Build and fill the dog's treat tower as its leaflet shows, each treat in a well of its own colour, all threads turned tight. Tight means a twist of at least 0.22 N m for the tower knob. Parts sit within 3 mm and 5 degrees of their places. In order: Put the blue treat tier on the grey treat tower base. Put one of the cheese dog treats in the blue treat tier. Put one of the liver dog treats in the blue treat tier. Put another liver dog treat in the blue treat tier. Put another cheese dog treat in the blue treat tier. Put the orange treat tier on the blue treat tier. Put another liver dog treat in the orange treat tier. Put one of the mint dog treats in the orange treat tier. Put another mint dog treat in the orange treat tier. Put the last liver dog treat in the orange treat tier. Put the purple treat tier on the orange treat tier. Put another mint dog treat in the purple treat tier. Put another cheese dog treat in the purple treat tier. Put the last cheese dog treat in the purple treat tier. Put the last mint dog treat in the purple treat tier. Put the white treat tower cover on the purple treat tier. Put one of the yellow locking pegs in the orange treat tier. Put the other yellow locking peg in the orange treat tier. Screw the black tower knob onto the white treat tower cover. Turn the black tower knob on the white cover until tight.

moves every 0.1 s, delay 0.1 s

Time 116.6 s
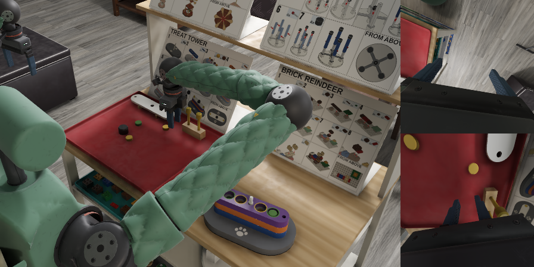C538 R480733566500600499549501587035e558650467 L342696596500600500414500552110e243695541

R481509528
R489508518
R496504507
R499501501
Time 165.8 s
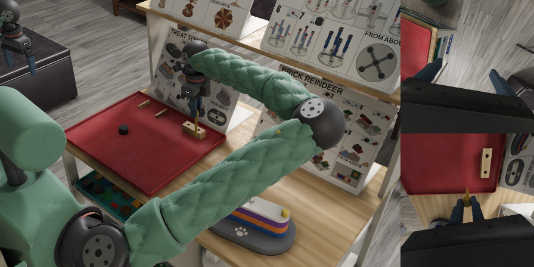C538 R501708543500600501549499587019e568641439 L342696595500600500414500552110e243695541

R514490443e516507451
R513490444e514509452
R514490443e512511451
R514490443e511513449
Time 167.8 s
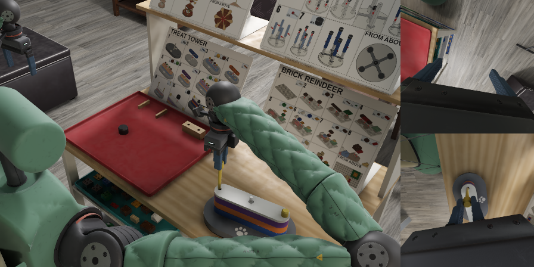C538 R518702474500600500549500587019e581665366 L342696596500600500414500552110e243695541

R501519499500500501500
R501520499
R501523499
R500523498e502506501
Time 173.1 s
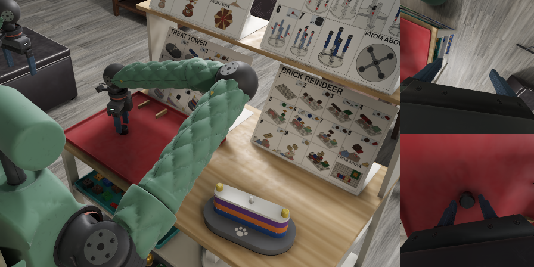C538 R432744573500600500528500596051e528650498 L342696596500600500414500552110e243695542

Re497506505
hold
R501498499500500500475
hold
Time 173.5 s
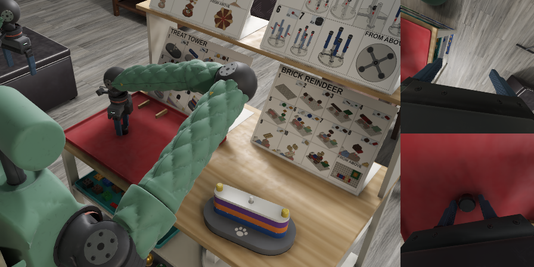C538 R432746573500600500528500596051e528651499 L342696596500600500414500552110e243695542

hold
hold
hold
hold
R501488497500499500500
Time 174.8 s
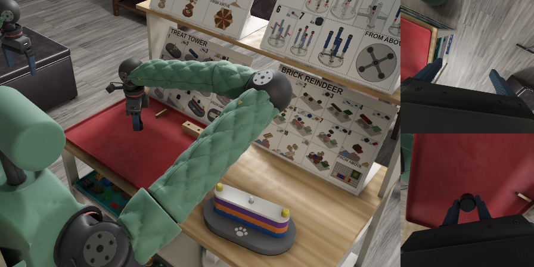C538 R451728553499600501498499600036e547645478 L343696596500600500414500552110e243695542

R539489459499482500500e533506458
R539490458499482499500e532509457
R539490457499482499500e531512455
R539491459500483500500e529513453
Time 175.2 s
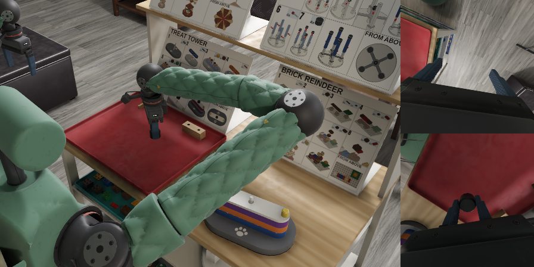C538 R468724536500600501472499596036e562647458 L342696595500600500414500552110e243695541

R540491458500483500500e529515449
R540491458499483500500e526516448
R540491458499482500500e523519447
R539491458499482500500e520518445
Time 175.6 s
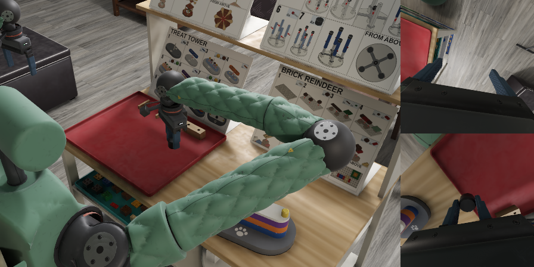C538 R485720519499600501449499586036e575653435 L343696596500600500414500552110e243695541

R539491458500482500500e517519443
R540491459500482499500e515521443
R540491458499483499500e512523443
R540491458499483500500e509524441
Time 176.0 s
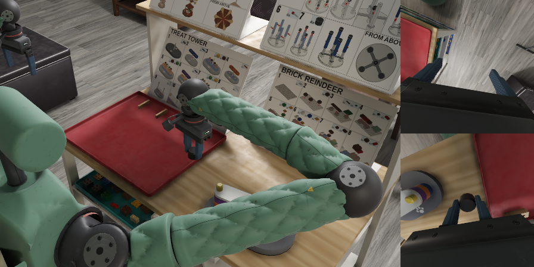C538 R501717502500600501428499569036e583661409 L342696596500600500414500552110e243695541

R539491459499483500500e506526443
R540491459500482499500e502526443
R540492458500482499500e499528442
R539493459499482500500e497528444
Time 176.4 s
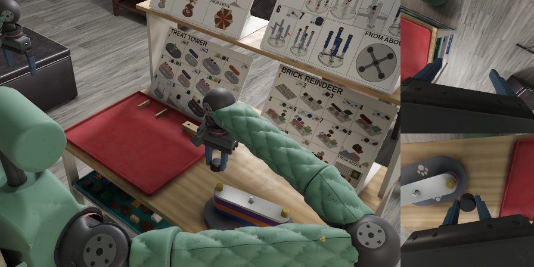C538 R518713484500600501413499548036e586672382 L343696596500600500414500552110e243695541

R540496459499483500500e493529447
R539499460500483500500e490529449
R537503462500484499500
R526507473499489499500
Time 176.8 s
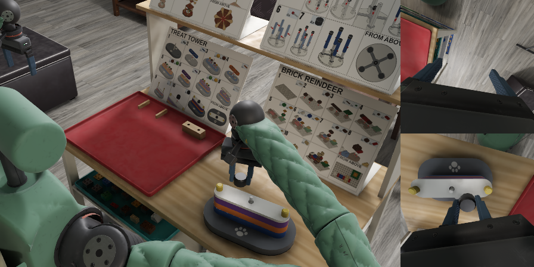C538 R534712468499600501403499525036e583685357 L342696596500600500414500552110e243695541

R516511484499493500500
R507508494
hold
hold
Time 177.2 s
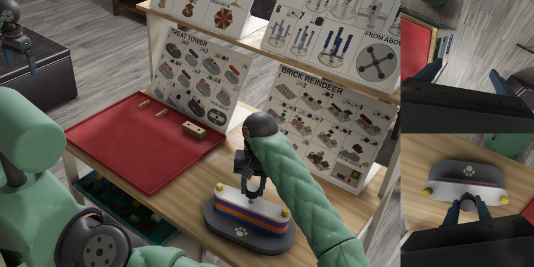C538 R540716462499600500401499516036e580692347 L343696596500600500414500552110e243695541

hold
R500499498
hold
R500502499
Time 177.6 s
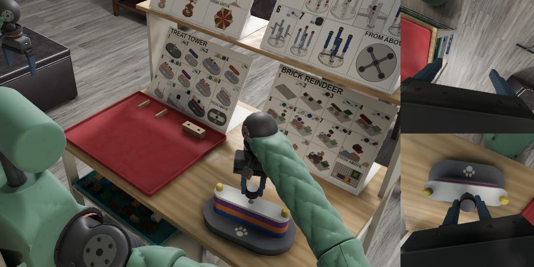C538 R540716462499600500401499516036e580692346 L343696596500600500414500552110e243695541

R500506499
R500509498
R500510498
R500509499
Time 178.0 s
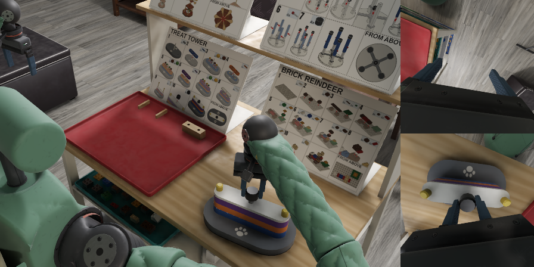C538 R540718462499600500401499516036e580693346 L343696596500600500414500552110e243695541

hold
hold
hold
hold
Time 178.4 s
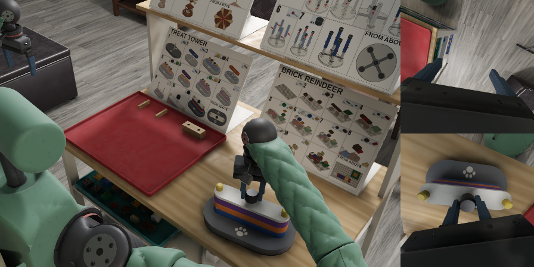C538 R540720461499600500401499516036e580694345 L343696596500600500414500552110e243695542

R500500499500523499500
R500500499500546499500
R501500499500556500500
R501500499500557500500
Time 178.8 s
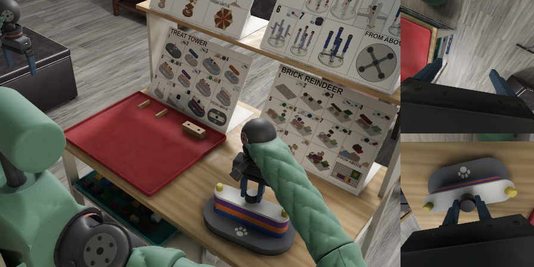C538 R540720461500600500417500555036e580694346 L342696596500600500414500552110e243695541

R501501499500557500500e500498501
R501501499500558499500
R501501499500557499500
R501501499500558500500
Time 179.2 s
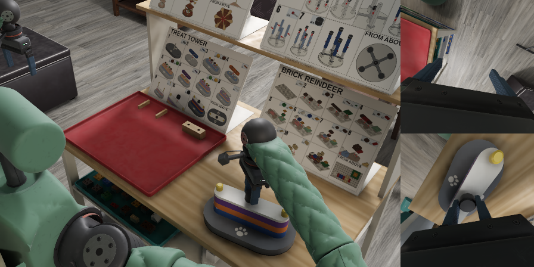C538 R540720462500600500485500599036e580694345 L342696596500600500414500552110e243695541

R501501499501558500500
R501501498500557500500e500498500
R501501498500557500500
R501501498500558500500
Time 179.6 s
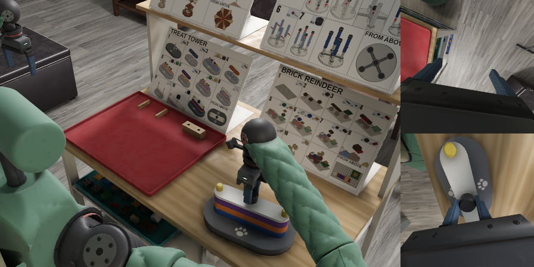C538 R540720462500600500563500578036e580694345 L342696596500600500414500552110e243695541

R501501498500558500500
R501501498500558500500
R501502498500558500500e500498503
R500502497500557499500
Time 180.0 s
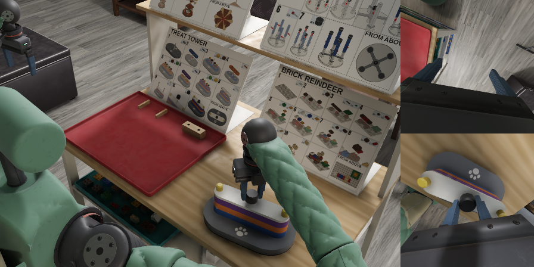C538 R540720462500600501600500505036e580694345 L342696596500600500414500552110e243695541

R500502497500557499500
R500502497500558500500
R500502498500557501500e500497503
R500502498499557500500
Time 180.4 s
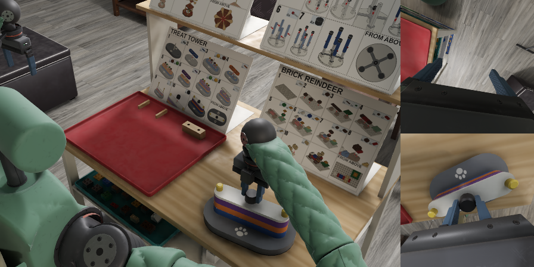C538 R540720462500600501570500429036e579694345 L343696596500600500414500552110e243695541

R500502498499556500500
R499502498500556500500
R499502498500557500500
R499502498500557499500e500496503
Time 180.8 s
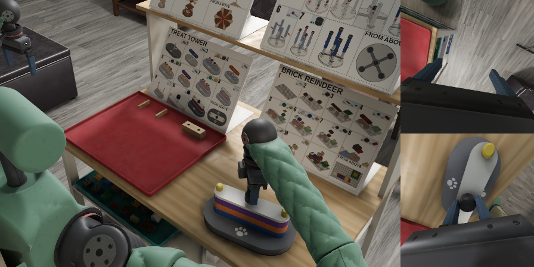C538 R541721462500600500497500400036e579693345 L343696596500600500414500552110e243695541

R499502498500558499500
R499502499500553500510
R499502499500535500500
hold
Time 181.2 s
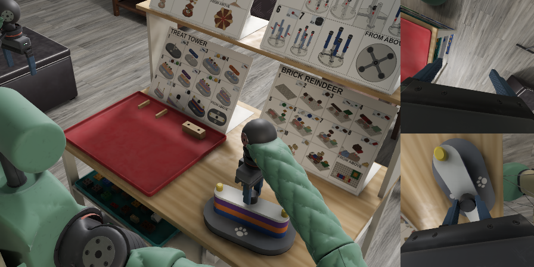C538 R540721461500600500427500431038e579693345 L343696595500600500414500552110e243695541

hold
R500498499500497500500
R500498499500478500500
R500499499500457500500
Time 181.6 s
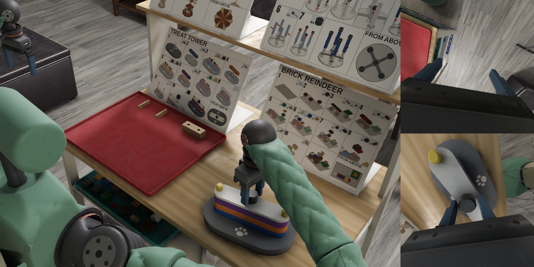C538 R540721461500600500427500431046e579693345 L343696596500600500414500552110e243695541

R500499499500447500500
R500499499500445500500e501498502
R500499499500445500500
R500499499500444500500
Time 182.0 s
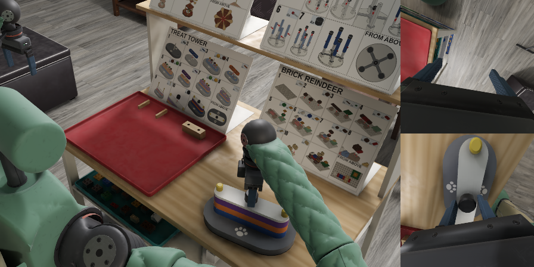C538 R540721462500600499495499400046e579693345 L343696596500600500414500552110e243695541

R500499499500444500500
R500499499500445500500
R500499499500445500500e500496502
R500499499500446500500
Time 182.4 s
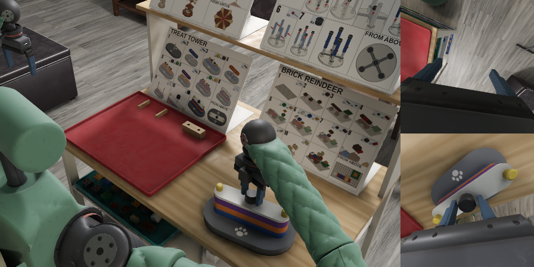C538 R540721462501600499570499429046e580694345 L343696596500600500414500552110e243695541

R500498499501445500500
R499500499500444501500
R500499499500445501500
R500499499500446500500
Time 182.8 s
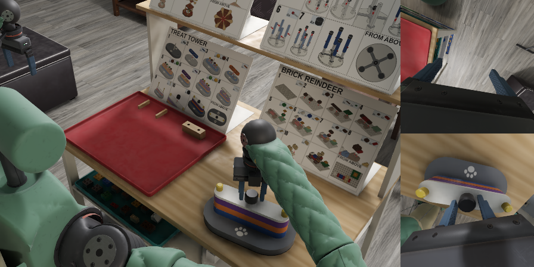C538 R540721462500600500600500502046e579694345 L343696595500600500414500552110e243695541

R500499499500446500500
R499499499500444500500e501497500
R500499499500445500500
R500499499501444500500
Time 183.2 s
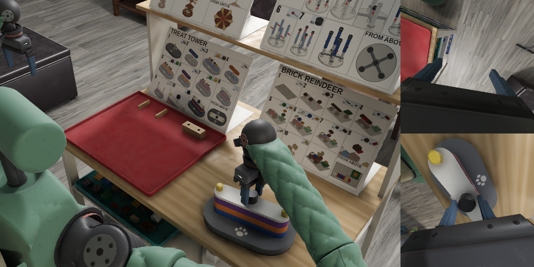C538 R540721462500600500568500574046e579694345 L343696596500600500414500552110e243695541

R500500499500445500500
R500499498500444500500
R500499499500445500500
R500499499500446500500
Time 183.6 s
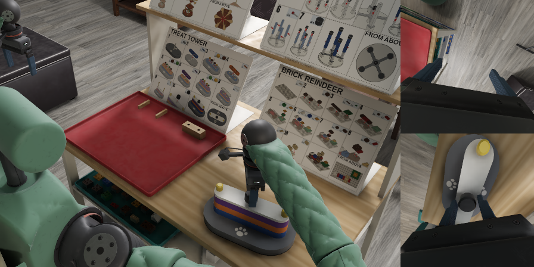C538 R540721461500600500493500600046e579694345 L343696596500600500414500552110e243695541

R500499499500445500500e500496503
R500499499500446500500
R500498499500446500500
R499499499500444500500
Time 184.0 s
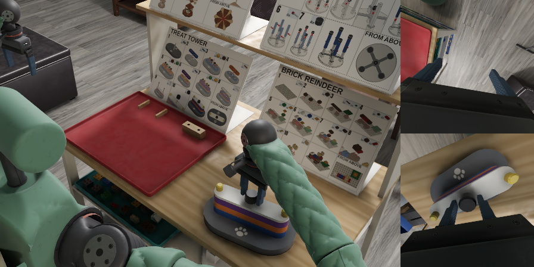C538 R540721462500600500423500564046e579694345 L343696596500600500414500552110e243695541

R500500499500444500500
R500499499500448500500
R500499498500468500500
R500499499500488500500
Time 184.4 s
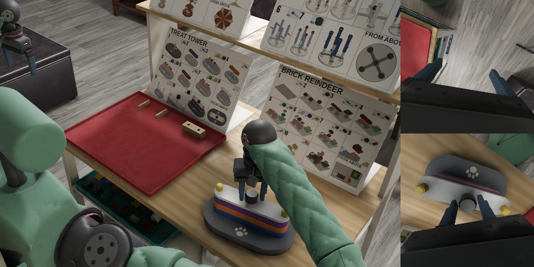C538 R540721462500600500400500493046e580695345 L343696596500600500414500552110e243695541

hold
R500499499500500500479
hold
hold
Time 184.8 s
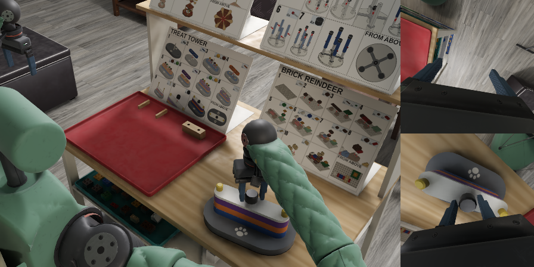C538 R540721462500600500401500489043e580695345 L343696596500600500414500552110e243695541

hold
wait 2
R500499499500523500500
R500499499500546500500e500496503
R500499499500555500500
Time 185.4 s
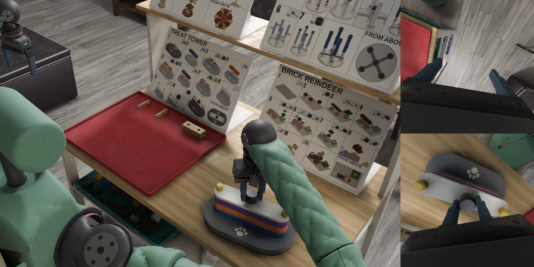C538 R540721462499600500400499500037e580695345 L343696596500600500414500552110e243695541

R500499499500554500500
R501499499500555500500
R501499499500556500500
R501499499500555500500
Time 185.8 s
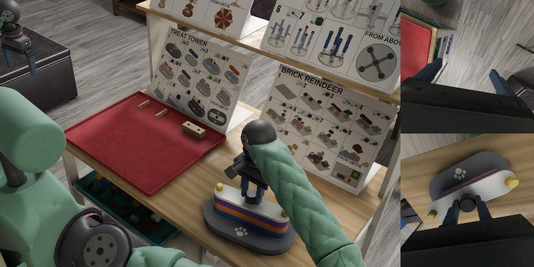C538 R540721462499600500432499573037e579694345 L343696596500600500414500552110e243695541

R501499499500555500500e500496502
R501499499500555500500
R501499499500556500500
R501499499500555500500
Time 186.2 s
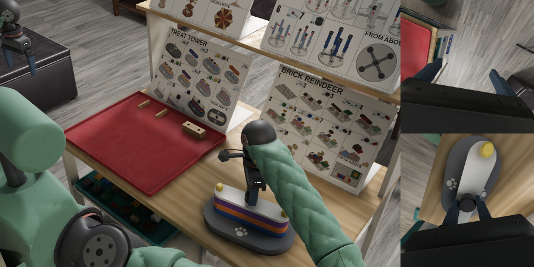C538 R540722462500600501506499600037e579694345 L342696596500600500414500552110e243695541

R501499499500556500500
R501499498500556500500
R501499498500555500500
R501499498500556500500e500496501
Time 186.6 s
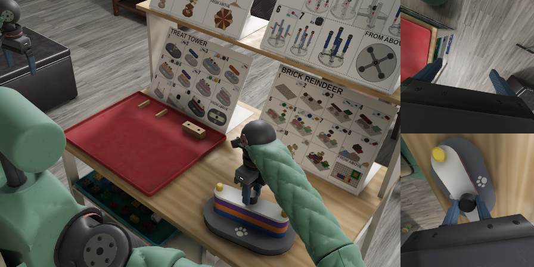C538 R540722462500600501576500565037e579694345 L343696596500600500414500552110e243695541

R501499498500557500500
R501499498500555500500
R500499498500555500500
R500499498500555500500
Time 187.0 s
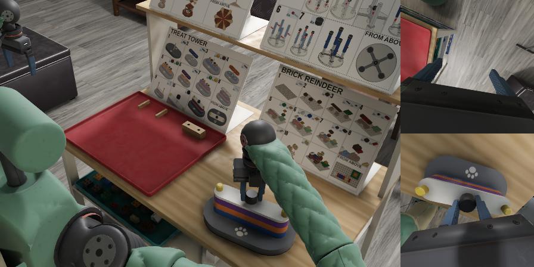C538 R540722462500600500599500488037e579694345 L342696596500600500414500552110e243695541

R500499498500554500500
R500499498500556500500
R500499498500556500500e500495502
R500499498500554500500
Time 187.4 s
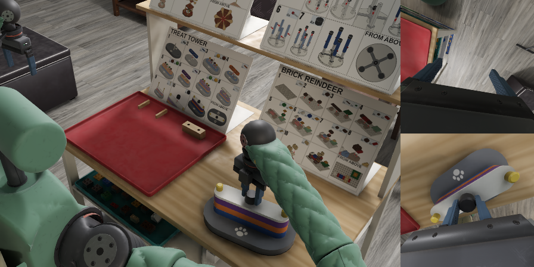C538 R540722462500600500559500419037e579694345 L343696596500600500414500552110e243695541

R500499498500555500500
R500499498500556500500
R500499498500556500500
R500499499500555500500
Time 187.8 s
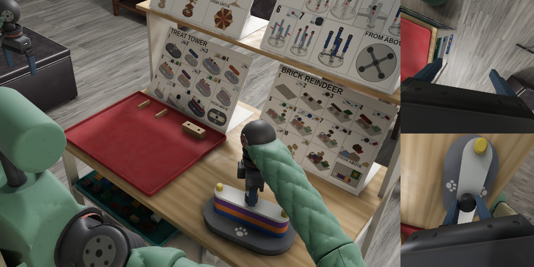C538 R540722462500600500482500402037e579693345 L343696596500600500414500552110e243695541

R500499499500552500510
R500499499500532500509
R500499499500512500500
hold
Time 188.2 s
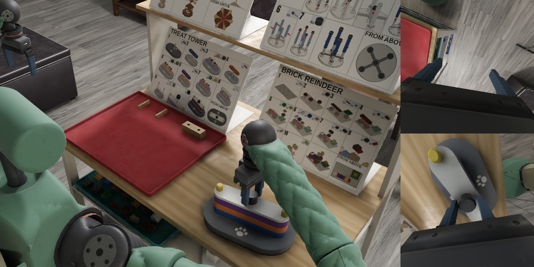C538 R540722461500600500424500435047e579694345 L343696595500600500414500552110e243695541

R500499499500496500500
R500499499500477500500e501497501
R500499499500457500500
R500499499500447500500
